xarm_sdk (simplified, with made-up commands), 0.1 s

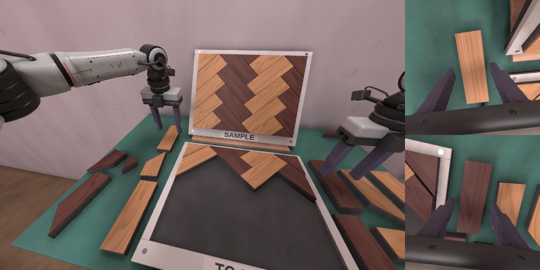R 448 -343 58, 0 0 -100, 0 -100 0, 69. L 598 210 61, 9 0 -100, -2 -100 0, 69. Base. Camera 156 12 374, 79 11 -60, 14 -99 0
right.set_servo_cartesian([447.7, -343.0, 58.3, 180.0, 0.1, 0.2])
right.set_gripper_position(459)
left.set_servo_cartesian([597.5, 209.7, 60.6, -179.9, -5.4, -0.9])
left.set_gripper_position(457)
base.move(0.0, 0.0, 0.0)

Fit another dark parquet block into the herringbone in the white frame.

right.set_servo_cartesian([447.8, -342.9, 58.2, 179.9, 0.0, 0.3])
left.set_servo_cartesian([597.4, 205.6, 58.9, -179.9, -0.9, -1.2])
left.set_gripper_position(476)
